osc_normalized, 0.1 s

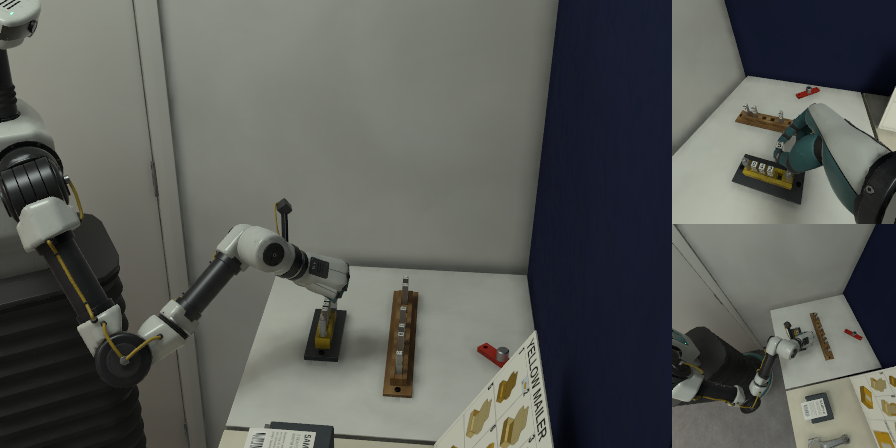R 528 -322 149, 34 48 -81, 82 -57 1, 2, tips 15 34 124, 16 56 125, 6 45 63, -10 41 57, -22 42 51. Base. Camera -86 -1623 1081, 38 79 -48, 90 -44 -1

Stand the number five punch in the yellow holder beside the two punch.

[-0.027, 0.011, -0.067, 0.000, 0.000, 0.000, 1.00, 0.000, 0.000, 0.000, 0.000, 0.000, 0.000, 0.000, 0.000, 0.000, 0.000, 0.000, 0.000, 0.000, 0.000, 0.000, 0.000, 0.000, 0.000]
